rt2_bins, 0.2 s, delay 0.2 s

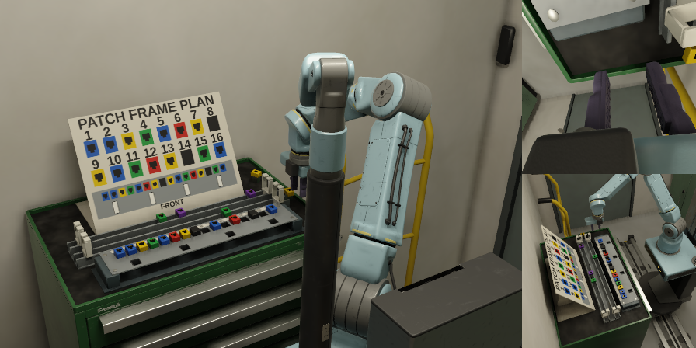R 498 -160 83, -1 -1 -100, 100 -1 -1, 33. Base. Camera -706 668 886, 77 -45 -46, -50 -87 1

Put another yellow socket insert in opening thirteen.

0 145 123 127 128 128 122 139 128 128 128
